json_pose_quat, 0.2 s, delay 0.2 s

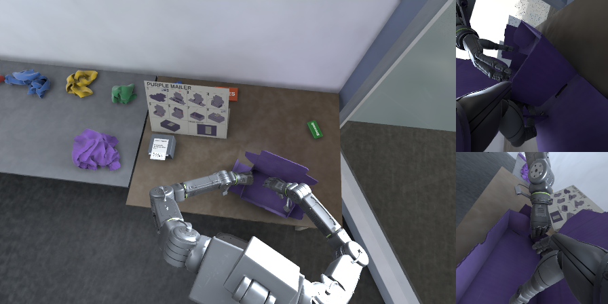R 448 -17 84, 0 0 -100, 27 96 0, 81, tips 13 -11 103, 17 89 104, 4 89 106, -11 90 102, -24 88 86. L 482 122 29, 52 0 -85, -15 98 -9, 0, tips 7 -29 91, 17 -39 90, 6 -38 50, -9 -36 47, -18 -35 42. Base. Camera 106 72 1374, 32 14 -94, 37 -93 -1
{"right": {"position": [0.448, -0.017, 0.084], "rotation": [0.002, 0.136, 0.991, -0.001], "gripper": 0.081, "thumb": [0.013, -0.011, 0.103], "index": [0.017, 0.089, 0.104], "middle": [0.004, 0.089, 0.106], "ring": [-0.011, 0.090, 0.102], "little": [-0.024, 0.088, 0.086]}, "left": {"position": [0.482, 0.122, 0.029], "rotation": [0.271, -0.084, 0.959, -0.023], "gripper": 0.000, "thumb": [0.007, -0.029, 0.091], "index": [0.017, -0.039, 0.090], "middle": [0.006, -0.038, 0.050], "ring": [-0.009, -0.036, 0.047], "little": [-0.018, -0.035, 0.042]}, "base": [0.000, 0.000, 0.000]}

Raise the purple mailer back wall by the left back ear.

{"right": {"position": [0.445, -0.016, 0.091], "rotation": [0.002, 0.153, 0.988, 0.003], "thumb": [0.013, -0.010, 0.104], "middle": [0.004, 0.089, 0.105], "little": [-0.024, 0.088, 0.085]}, "left": {"position": [0.481, 0.122, 0.025], "rotation": [0.266, -0.085, 0.960, -0.024], "thumb": [0.016, -0.046, 0.081], "index": [0.019, -0.029, 0.081], "middle": [0.006, -0.038, 0.053], "ring": [-0.009, -0.035, 0.047]}}
